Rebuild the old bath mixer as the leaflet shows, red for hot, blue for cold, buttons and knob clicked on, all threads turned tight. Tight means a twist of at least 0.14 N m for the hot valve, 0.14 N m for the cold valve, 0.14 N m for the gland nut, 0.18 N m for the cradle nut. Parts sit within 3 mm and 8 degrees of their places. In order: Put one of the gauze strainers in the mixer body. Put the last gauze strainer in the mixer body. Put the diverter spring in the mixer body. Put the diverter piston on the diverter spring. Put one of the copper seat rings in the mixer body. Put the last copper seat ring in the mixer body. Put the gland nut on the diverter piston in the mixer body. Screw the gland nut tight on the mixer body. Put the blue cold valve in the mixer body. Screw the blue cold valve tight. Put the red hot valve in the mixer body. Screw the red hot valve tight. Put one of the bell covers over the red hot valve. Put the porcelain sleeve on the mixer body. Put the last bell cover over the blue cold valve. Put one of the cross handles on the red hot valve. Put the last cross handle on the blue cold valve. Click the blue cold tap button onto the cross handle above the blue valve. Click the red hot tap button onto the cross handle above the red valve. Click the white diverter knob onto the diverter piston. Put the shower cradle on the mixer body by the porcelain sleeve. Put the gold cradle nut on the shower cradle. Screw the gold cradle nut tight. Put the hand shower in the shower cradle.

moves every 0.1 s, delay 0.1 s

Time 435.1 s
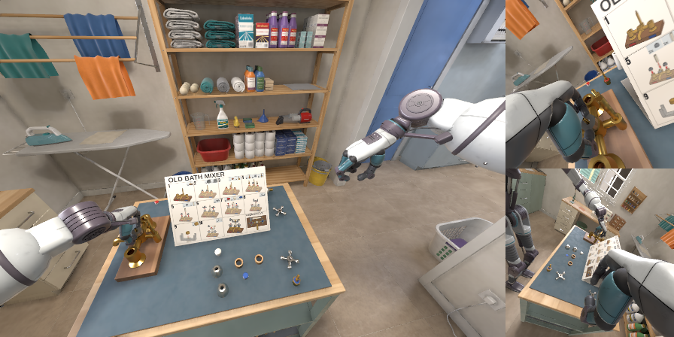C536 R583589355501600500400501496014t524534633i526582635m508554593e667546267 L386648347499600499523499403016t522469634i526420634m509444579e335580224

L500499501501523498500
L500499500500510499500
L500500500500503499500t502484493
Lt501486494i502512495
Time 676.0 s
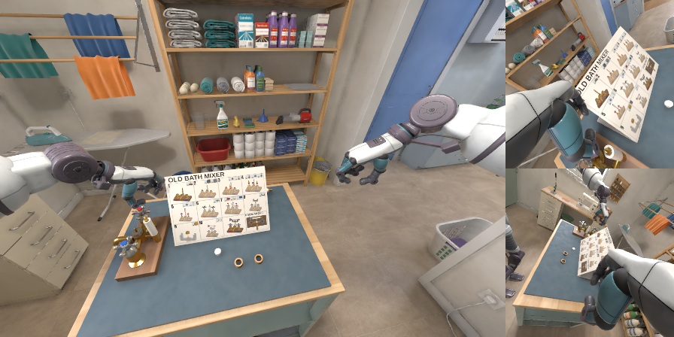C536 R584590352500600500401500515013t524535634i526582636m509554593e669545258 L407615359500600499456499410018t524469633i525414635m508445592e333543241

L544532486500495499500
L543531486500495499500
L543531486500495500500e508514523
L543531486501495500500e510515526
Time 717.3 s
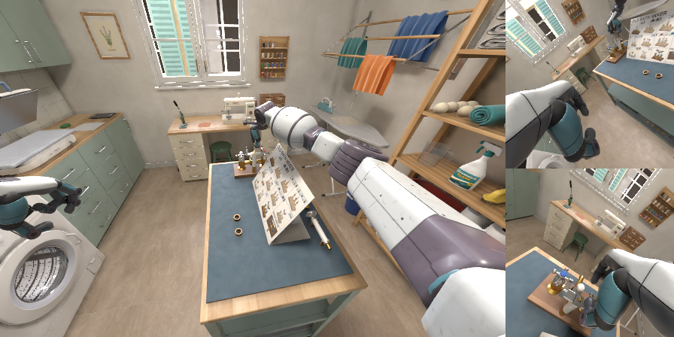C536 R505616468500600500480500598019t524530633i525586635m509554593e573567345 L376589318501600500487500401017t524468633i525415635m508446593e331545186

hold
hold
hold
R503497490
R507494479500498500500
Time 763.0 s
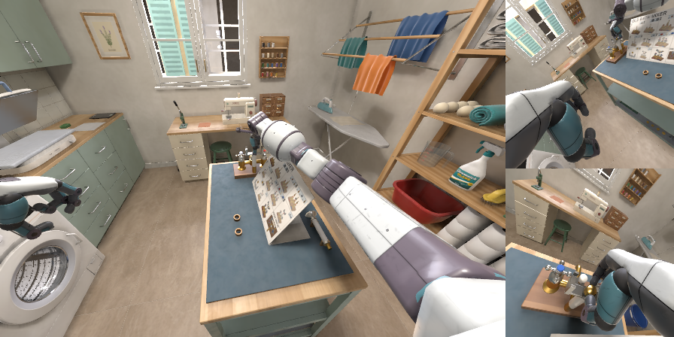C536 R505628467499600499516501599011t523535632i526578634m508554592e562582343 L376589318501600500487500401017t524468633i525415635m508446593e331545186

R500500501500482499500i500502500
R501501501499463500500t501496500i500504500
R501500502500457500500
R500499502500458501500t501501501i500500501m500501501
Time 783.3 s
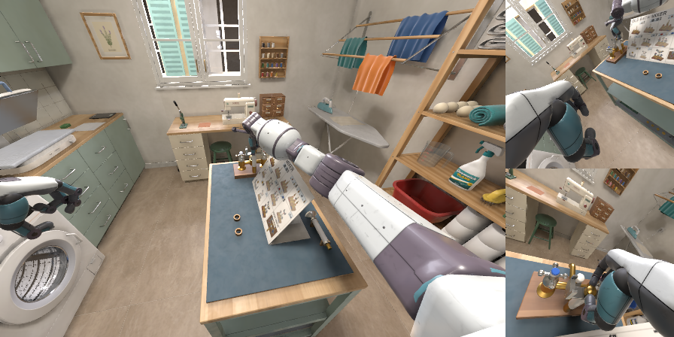C536 R505628467501600500528500596009t524536633i527576635m509555579e561578344 L376590318501600500487500401017t524468633i525415635m508446593e331545186

R501500500499497500500t499499500m500499501
R501500501499492500500i500501500
R500500501499477500500t500498500
R500501501500464501500t500496500i500503500
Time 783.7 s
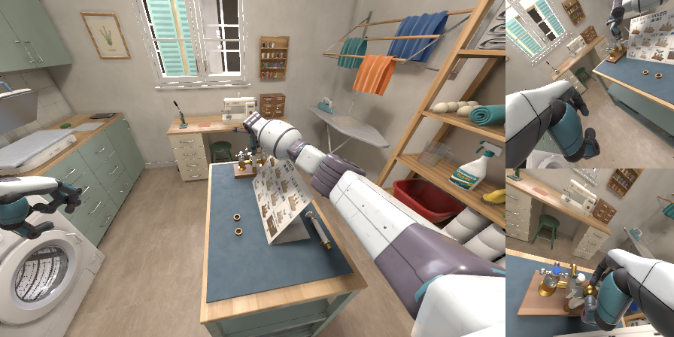C536 R505628467501600499522500598011t523535634i527578635m509555580e562578344 L376590318501600500487500401017t524468633i525415635m508446593e331545186

R501500502500459501500t500493501i499508500m500499505
R500500501500460501500t501502500i500501500m500500513
R499499501500462501500t501506500i499500500
R499500501500465501500t501511499i499500500
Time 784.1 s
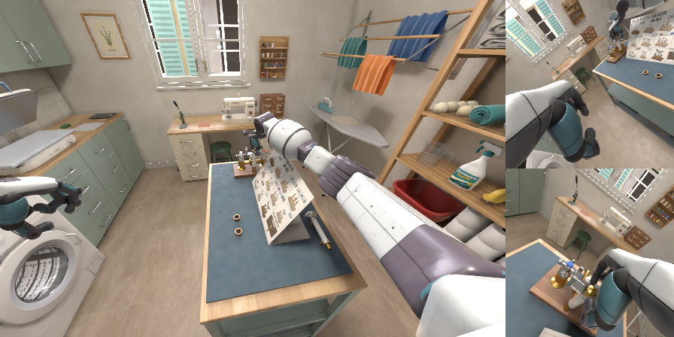C536 R505628468502600500470501595018t523530634i526584635m509553585e568579343 L376589318500600500487500401017t524468633i525415635m508446593e331545186

R499501501499475502500t500502499i500498499
R499501500499488501500t500505497i501493497m500500498
R500501500500507501500t501510495i502487495m500499496
R501500500500525500500t501512494i502488495
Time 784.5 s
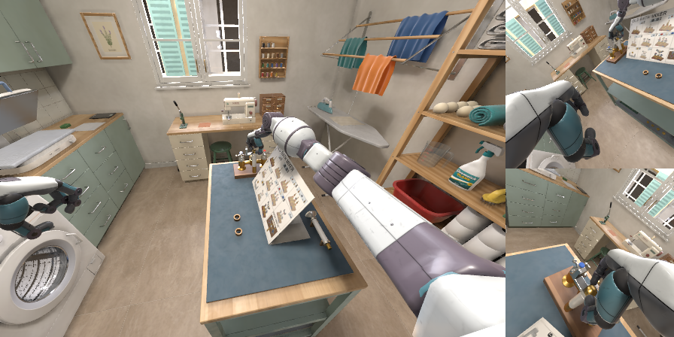C536 R505628468501600500439501579011t524536633i526580634m509555592e564577344 L376590318501600500487500401017t524468633i525415635m508446593e331545186

R502500500500536500500t502513495i502489496m500500496e509512495
R501499499500539500500t501511496i501491497m500500497
R501499499500542500500t501505499i501496499m500500499
R501500499500544499500t500499500i500500499m500500502
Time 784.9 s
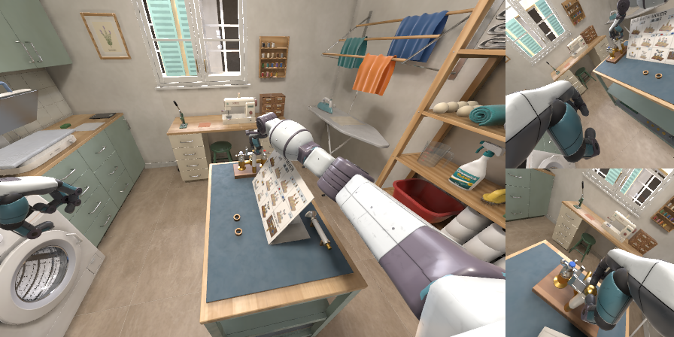C536 R505628468500600499477501597008t524537633i526577634m509554587e567581343 L376589318501600500487500401017t524468633i525415635m508446593e331545186

R501500500500537499500i500501500
R500500500501522498500t500499499m500500502
R500500500500499498500i500502500
R500500501500475499500t501498500i500503500
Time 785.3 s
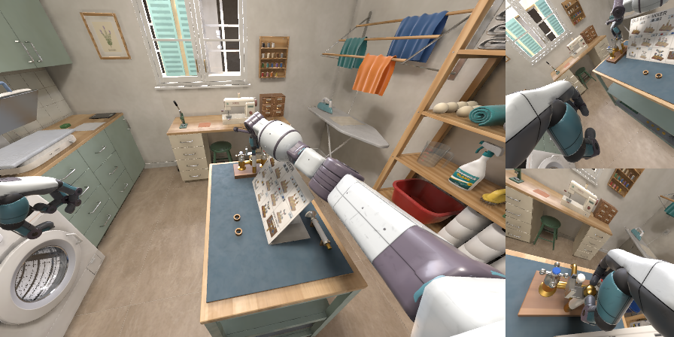C536 R506628467499600499523501597011t524535633i526578634m509554589e561581343 L376590318501600500487500401017t524468633i525415635m508446593e331545186

R501500502499460500500t501496501i500504499
R501501502500456500500t500496501i499502499e518498499
R500500501500458501500t500499500i500499501m500501504e510491502
R499500501500461501500
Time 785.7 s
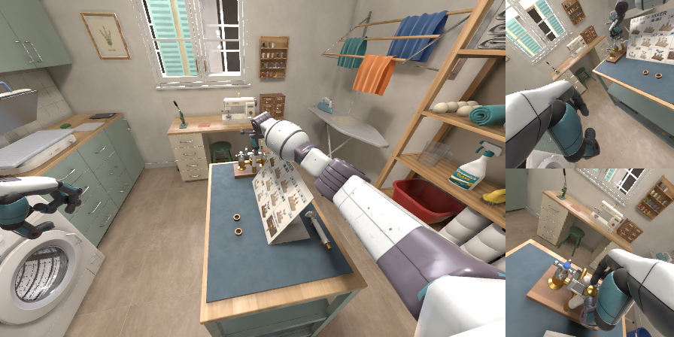C536 R505628468502600499481501598016t525531634i526582633m509554589e566581343 L376590318501600500487500401017t524468633i525415635m508446593e331545186

R498499501500466502500i500497502
R498501500499478502500i500496501
R500501500499494501500i500496500
R501499500500514500500t500502500i500499500
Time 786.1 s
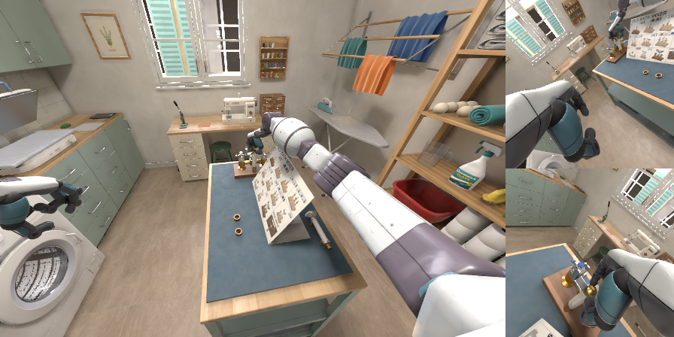C536 R505628468501600500441500581015t524532633i526580635m509555593e564578344 L376590318501600500487500401017t524468633i525415635m508446593e331545186

R502500499500529500500t500505499i501497498m500500498e513514495
R502500498500537500500t501510497i502493496m500499496
R501500498500540500500t500507498i501493497m500499497
R500499499501542499500t500499500i500498500m500500501
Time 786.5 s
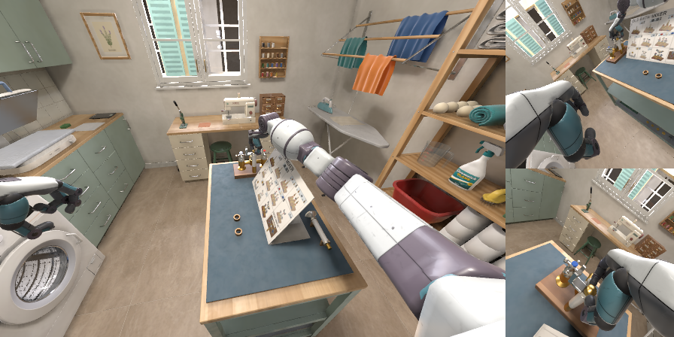C536 R505628468500600499461501592011t524535633i527577635m509555592e567581343 L376590318501600500487500401017t524468633i525415635m508446593e331545186

R500499498501543499500t500496501i499501501m500501503
R500499499501533499500i499502501
R500500499500517498500t500497500i499502500
R500501500500491498500t500498500i500502500
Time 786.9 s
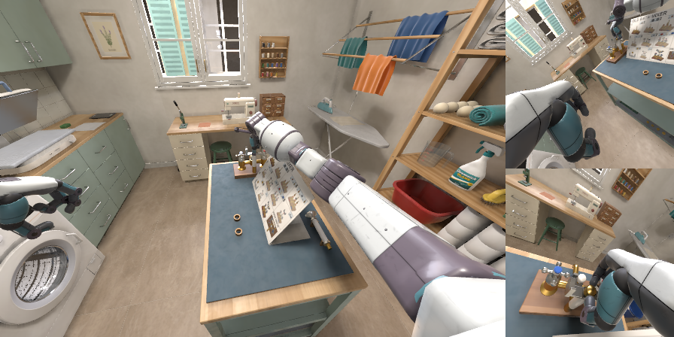C536 R505628467499600499518501598012t524533633i526578635m509555592e562582343 L376590318501600500487500401017t524468633i525415635m508446593e331545186

R500500501500468499500t500496500i499504500
R502500502500457500500t500497500
R501499502500457501500t500499500i499505500
R500500501500460501500t500505500i501495500m500499500
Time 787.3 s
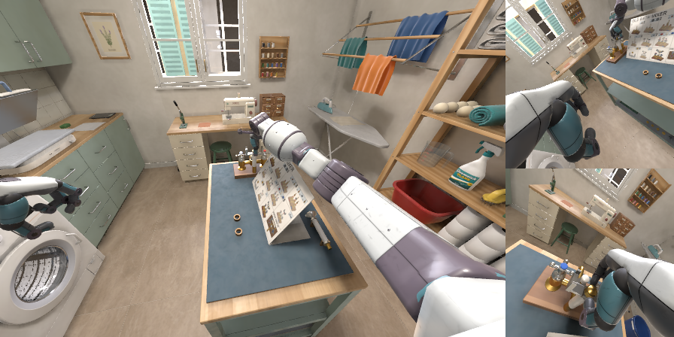C536 R505628467502600499491501600019t524529633i526582636m509555593e565582343 L376590318501600500487500401017t524468633i525415635m508446593e331545186

R498500501500462502500t500509500
R497500501500469502500t500511500i501495500
R498499501500481501500t500502500i500499499
R499499500500499501500t500500499i500496498m500500499
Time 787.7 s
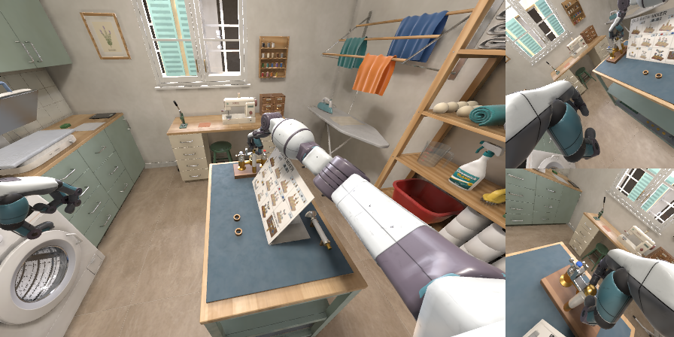C536 R505628468501600500447501585012t524535633i526579636m509554593e564580343 L376590318501600500487500401017t524468633i525415635m508446593e331545186

R500499500500518500500t501505496i502491495m500500496
R501500499500531500500t501511494i502487494
R501499499500538500500i502489495m500500496e505513495
R501499498500542500500t502513495i502487495m500500496
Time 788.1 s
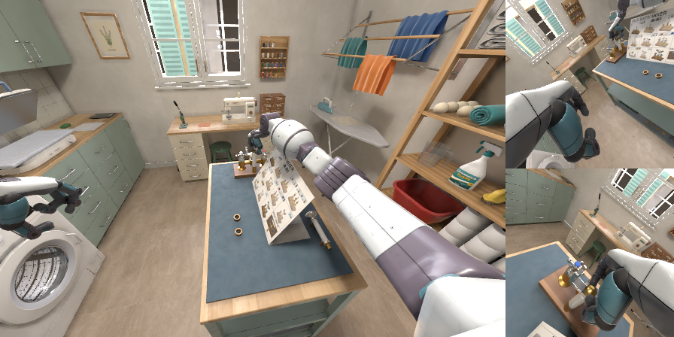C536 R505628468501600499458501591009t524536632i527576634m509554590e566581343 L376590318501600500487500401017t524468633i525415635m508446593e331545186

R501499498500546499500t501512496m500500496
R501499499501543499500m500500496
R500499499501528499500t501512495m500500496
R500499499500513499500
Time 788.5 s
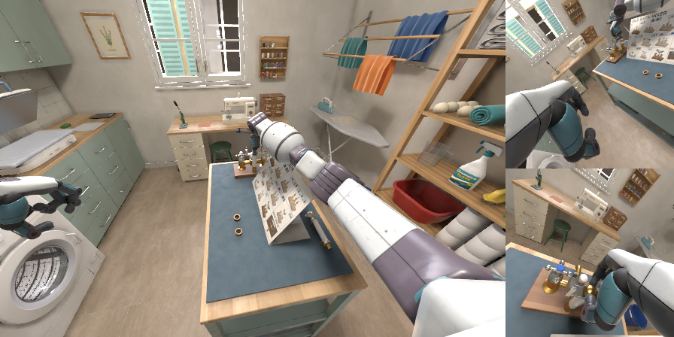C536 R505628467499600499517501599009t524536633i526576635m509554585e561584342 L376589318501600500487500401017t524468633i525415635m508446593e331545186

Rm500500496
Rt501508497i501491496m500500496
Rt501505498i501494498m500501497
hold
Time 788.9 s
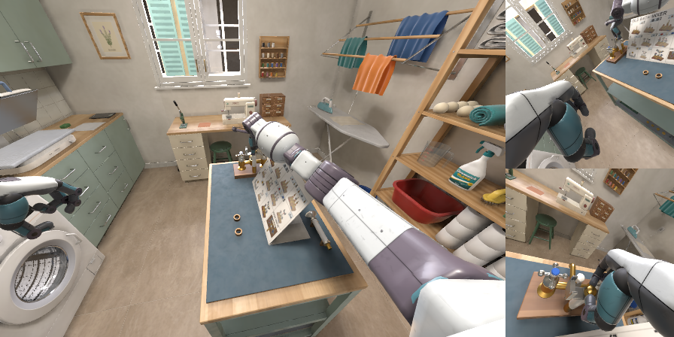C536 R505628467500600500528500596009t524536633i526576635m509554580e558584343 L376590318501600500487500401017t524468633i525415635m508446593e331545186

Rt501504498i501495498m500501499
R501500500500499500500t500502499i500497499
R501500500500498500500t499500500i500500499m500499501
R501500500500498500500t500499500m500499501
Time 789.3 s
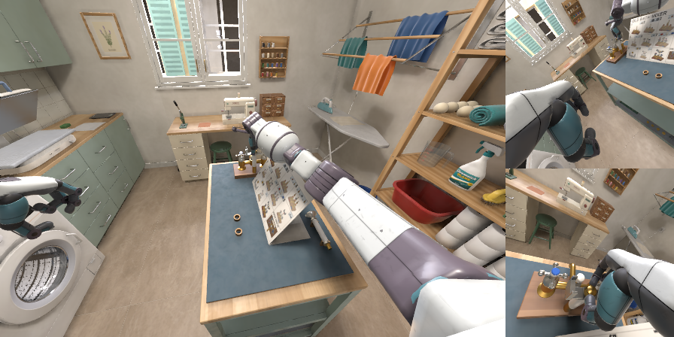C536 R505628467500600500527500596010t524536633i526577636m509556578e558584343 L376590318501600500487500401017t524468633i525415635m508446593e331545186

R500500500500497500500i500501500
R500501501500485500500t500499499
R500501501499467500500t500498499i500502500
R500500501499457501500t500493501i499506499m500500502
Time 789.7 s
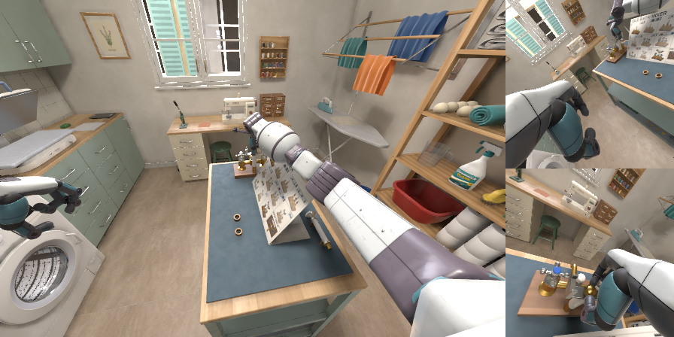C536 R505628467501600500518500598012t524534633i526578636m509555579e560584342 L376590318501600500487500401017t524468633i525415635m508446593e331545186

R500499502500456501500t500498500i500502499m499500513
R499499502500459502500t500504500m499500513
R499500501500462502500t500510499i500500501
R498499501500472502500t500502500i500499500
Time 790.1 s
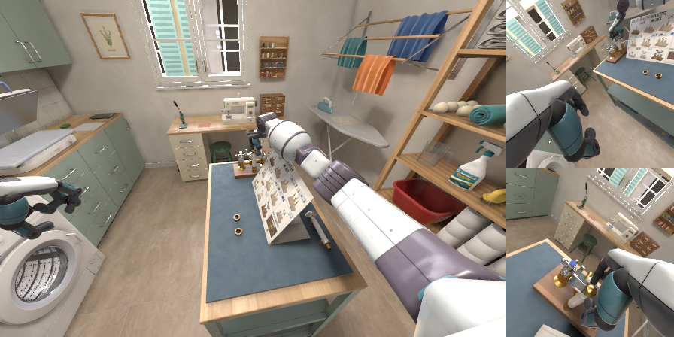C536 R505628468502600500467501594017t524530633i526582635m509554587e564583342 L376589318500600500487500401017t524468633i525415635m508446593e331545186

R498500500500485501500t501504498i501493498m500500499
R499500500500504501500t501508496i502488495m501500496
R501500500500522500500t501512495i502487495e513507497
R501500499500534500500i501491496m500500496e509514495
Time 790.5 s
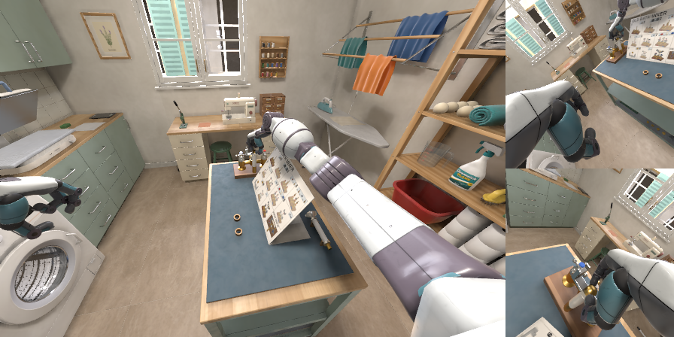C536 R505628468501600500441500581009t524536632i527577634m508554591e563581343 L376590318501600500487500401017t524468633i525415635m508446593e331545186

R501499499500539500500t501512496i502489496m500500496
R501500499500543500500t501505498i501495498m500500499
R501500499500547499500t500499500i500500499m500500502
R500500499500540499500
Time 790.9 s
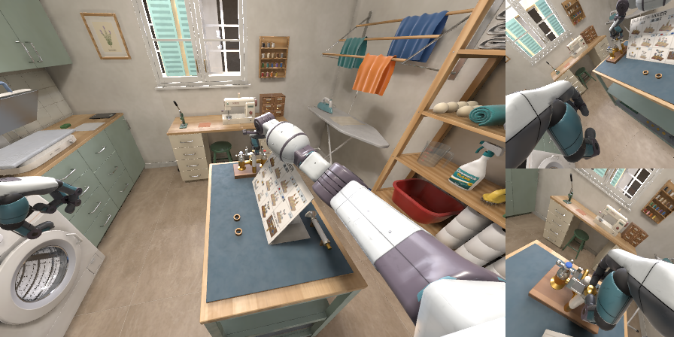C536 R505628468500600499489501599009t524537633i527577634m509554586e564586342 L376590318501600500487500401017t524468633i525415635m508446593e331545186

R500499499500523499500t500499500i500501500
R500500500500499498500t500499499i500501500
R501501501500474499500t500498500i500502500
R501501502500459500500t500495501i499504499
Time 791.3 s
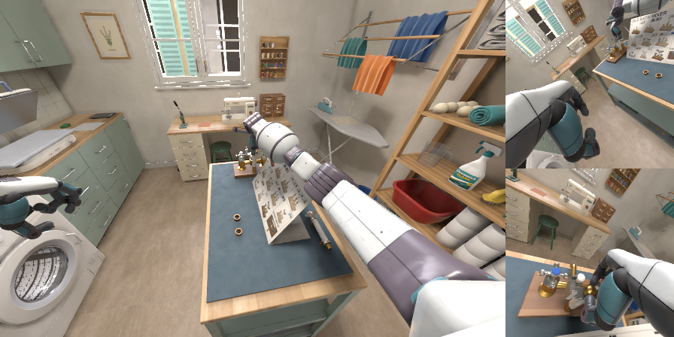C536 R505628467500600500523500597011t524535633i526579634m509554589e559585342 L376590318501600500487500401017t524468633i525415635m508446593e332545186

R501500502500455500500
R499499502500457501500t500503500i500498501m500500504
R498499501499459501500t500507500i500497502
R498500501499467501500t500510500
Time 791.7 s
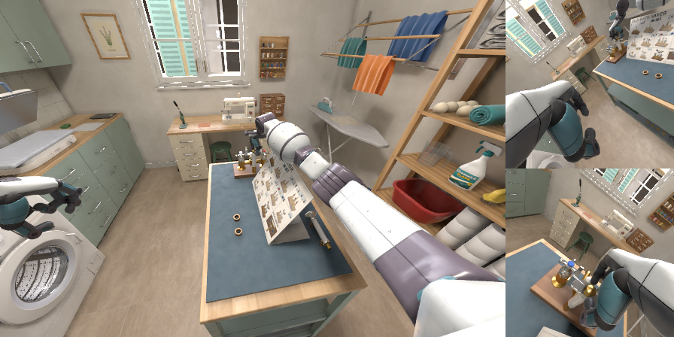C536 R505628468502600500466501594017t524531634i526582634m509554590e564585342 L376589318500600500487500401017t524468633i525415635m508446593e331545186

R498499500500480501500t500504500i500496501
R499500500500497501500t500500499i500498499
R500500500500517501500t501505496i501493496m500500497
R501500500500532501500t501511494i502489494m500499496
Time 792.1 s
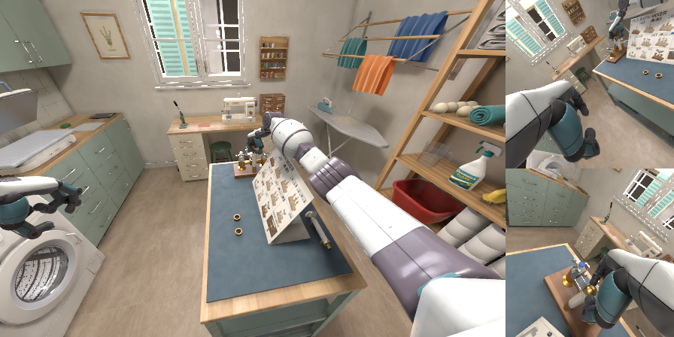C536 R505628468501600500440501580010t524536634i526579636m509554593e561582343 L376590318501600500487500401017t524468633i525415635m508446593e331545186

R501500499500538500500t502513494i502489494
R500499498500541499500t501507498i501494498m500500499
R500499498500545499500t500501500i500499500m500501502e487500501
R500499499501543499500t500499501i500501501
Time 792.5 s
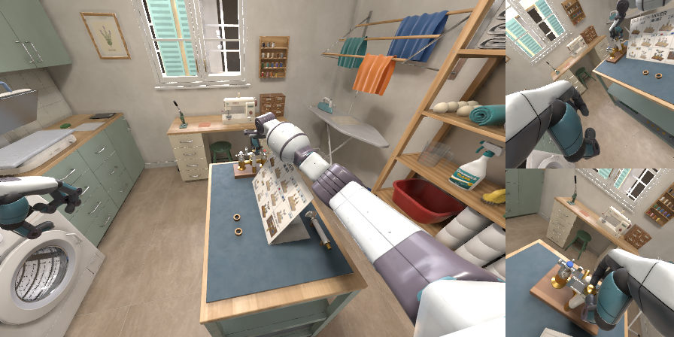C536 R505628467500600499485501599008t524537633i526577634m509554589e563586341 L376589318501600500487500401017t524468633i525415635m508446593e331545186

R500499500501528499500t500498500i500501500
R500499500500507499500t500498500i500502500m500500501
R500500501500481499500t500498500
R500501501500462499500t500495500i499505500
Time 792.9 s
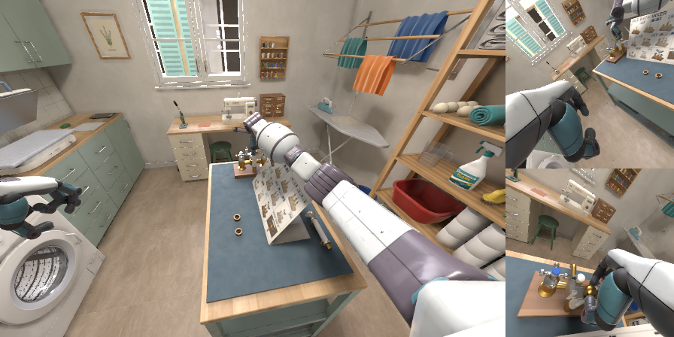C536 R505628467500600500524500597012t523534633i526579635m509555591e559585342 L376590318501600500487500401017t524468633i525415635m508446593e332545186

R501501501500456500500i499504500
R500499502499458501500t501503500i500498501m500500502
R499499502499460501500t501508500
R497500501500463501500t501511500i501495500m500500501
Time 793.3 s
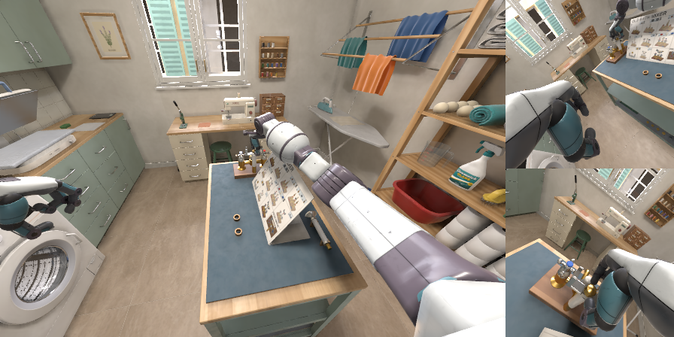C536 R505628468502600499471501596017t524531633i526582635m509554592e564585342 L376589318500600500487500401017t524468633i525415635m508446593e331545186

R498501500500475502500t500504500i500495500
Rt501502498i501495498m500500499
R500500500500510501500t501507495i502491495m500499496
R501500500500526500500t501512494i503487493
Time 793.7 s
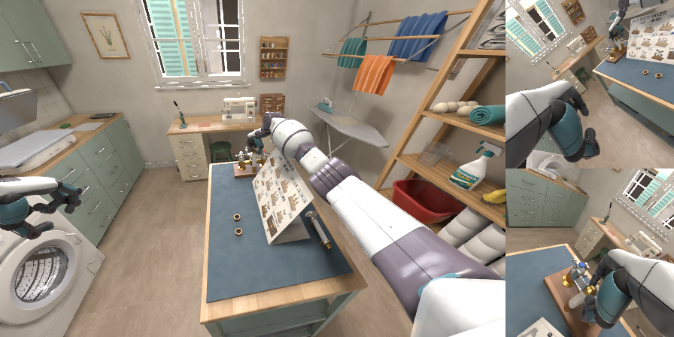C536 R505628468500600500439500579010t524536634i526578636m509554593e561581343 L376590318501600500487500401017t524468633i525415635m508446593e331545186

R501500499500536500500i502488494m500500496e511509496
R501498499500540500500t502513496i502487495m500500496
R500499498500543499500t502513495m500500496
R500499498500545499500m500500496
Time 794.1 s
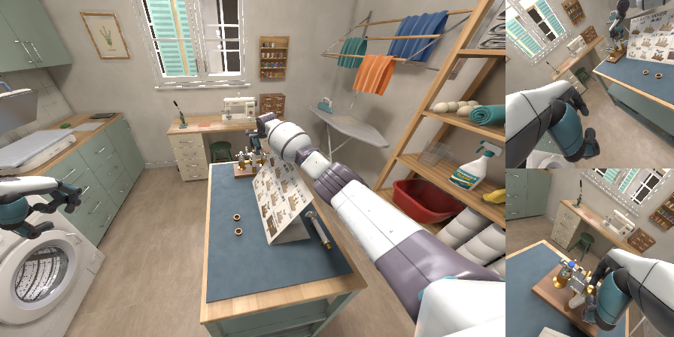C536 R505628468500600499472501596008t524536633i527577635m509554588e565585342 L376589318501600500487500401017t524468633i525415635m508446593e331545186

R500499499501535499500m500500496
R500499499501519499500
R500499500500507499500m500500496
hold
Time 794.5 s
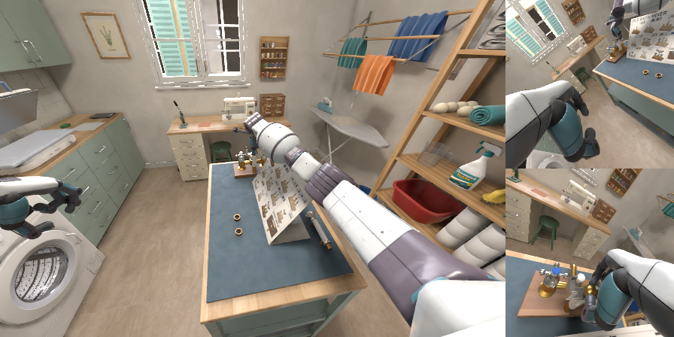C536 R506628467500600500525500597008t524536633i527576635m509554583e559586342 L376590318501600500487500401017t524468633i525415635m508446593e331545186

Rt502510496i501492496m500501497
Rt502511496i501490495
Rt502513495i501489494m500502499
Rt502509497i501492497m500501500
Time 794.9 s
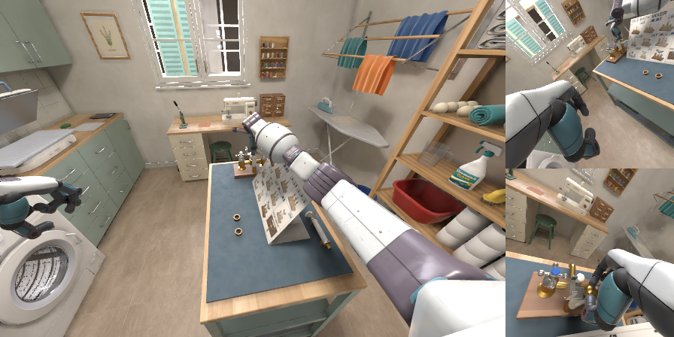C536 R505628467500600500528500596009t523536633i527576635m509555579e557585342 L376590318501600500487500401017t524468633i525415635m508446593e331545186

R501500500499499500500t501502499i501498499m500499500
R501500500499498500500t500499500i501500500m500499501
R500500500500497500500i501501500
R500501500500492500500t500499499
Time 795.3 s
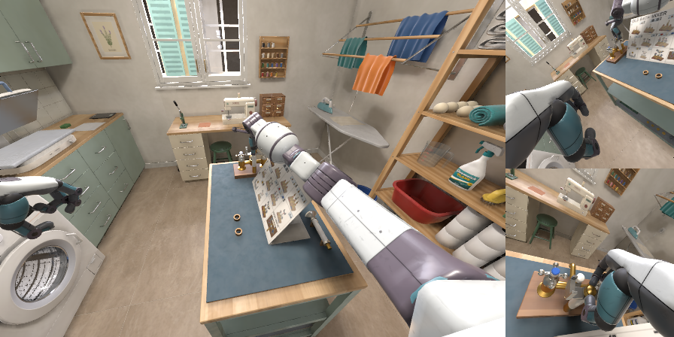C536 R505628467501600500526500596010t524535634i527577636m509555579e557585342 L376590318501600500487500401017t524468633i525415635m508446593e331545186

R500501501500477500500t500499499i500501499
R500500502499462500500t500496500i499503499
R500500501499457501500t500493501i498509499m500499505
R499499501500458502500t501501500i499500500m500500513e513490503
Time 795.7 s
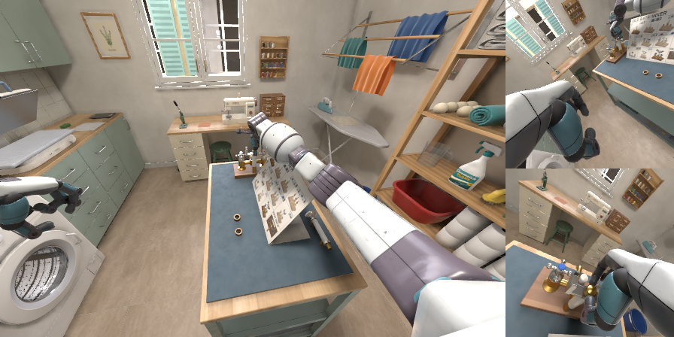C536 R505628467502600500505500600013t524534633i527578635m509555580e562586342 L376590318501600500487500401017t524468633i525415635m508446593e331545186

R499500501500460502500t501507500i500496500m500500512
R499499502500463502500t500512499i500495500
R498500501500473502500t500505500i501495500
R498500500500486501500t500498499i500499499
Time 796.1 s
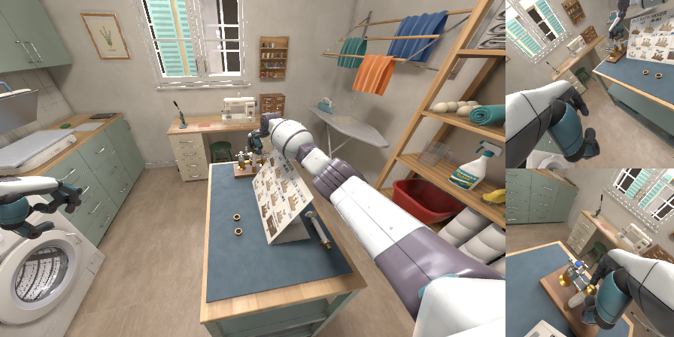C536 R505628468501600500444501583010t524536633i526579635m509554592e563581343 L376590318500600500487500401017t524468633i525415635m508446593e331545186

R499500500499506500500t500503497i501494497m500500498e501507498
R500500500499524500500t501509496i502490495m500499496
R501500499500537500500t501513495i502488495e506526491
R502498499501542500500t502510496i502491496m500500497
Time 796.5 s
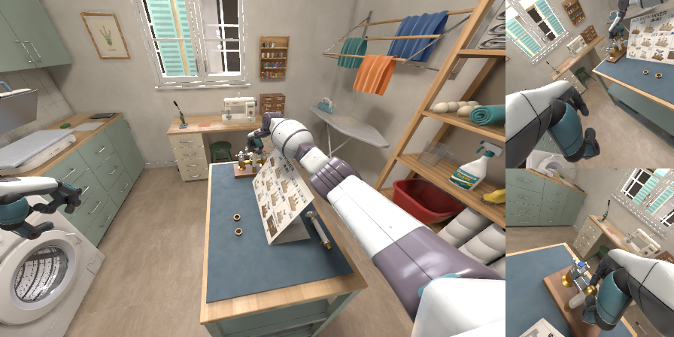C536 R505628468501600499442501581010t524536632i526577634m509554592e563582343 L376590318501600500487500401017t524468633i525415635m508446593e331545186

R501499498501546499500t500504498i500496498m500501500
R500500498500548499500t500499500i500500499m500501502
R500499499501540499500i499501500
R500499500501524499500t500498500i500501500m500500502
